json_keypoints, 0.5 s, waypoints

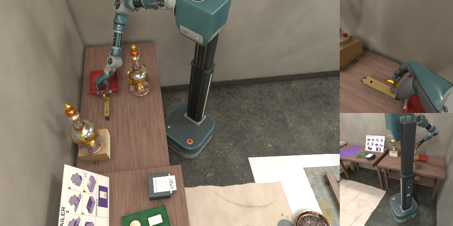R 439 -397 837, 25 27 -93, 74 -67 0, 16, tips 15 32 124, 23 63 125, 7 64 125, -10 40 65, -22 39 59. Base. Camera 923 536 2165, -40 -32 -86, -63 78 0
{"arm": {"points": [408.7, -429.3, 948.0, 425.5, -384.5, 836.5, 452.0, -408.7, 836.6], "thumb": [15.2, 32.3, 123.8], "index": [23.5, 62.7, 124.9], "middle": [6.6, 63.7, 124.7], "ring": [-9.7, 40.4, 65.4], "little": [-21.5, 38.9, 59.1]}, "base": [0.0, 0.0, 0.000]}

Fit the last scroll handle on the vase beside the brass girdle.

{"arm": {"points": [408.6, -429.1, 948.0, 429.7, -388.2, 836.5, 447.6, -404.6, 836.6], "thumb": [14.2, 34.0, 124.5], "index": [23.4, 54.0, 125.6], "middle": [6.5, 54.0, 125.5], "ring": [-9.7, 40.0, 66.2], "little": [-21.3, 39.5, 58.9]}, "base": [0.1, 0.1, 0.000]}
